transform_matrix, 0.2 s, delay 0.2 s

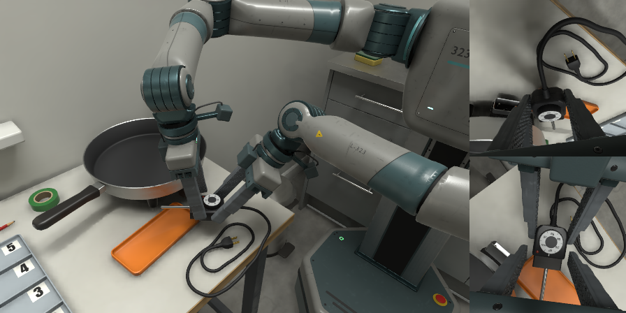R 606 -336 82, -13 13 -98, 70 71 0, 67. L 579 -307 66, 40 -41 -82, 71 70 0, 54. Camera 923 33 562, -60 -53 -60, -68 73 4
right matrix: -0.701 0.701 -0.128 0.606 0.690 0.713 0.125 -0.336 0.179 0.000 -0.984 0.082; gripper: 0.067
left matrix: -0.578 0.711 0.401 0.579 0.582 0.704 -0.408 -0.307 -0.572 -0.002 -0.820 0.066; gripper: 0.054

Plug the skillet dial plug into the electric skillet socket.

right matrix: -0.809 0.527 -0.262 0.605 0.524 0.847 0.084 -0.357 0.266 -0.069 -0.961 0.132; gripper: 0.055
left matrix: -0.544 0.750 0.376 0.568 0.615 0.662 -0.429 -0.296 -0.571 -0.002 -0.821 0.064; gripper: 0.044
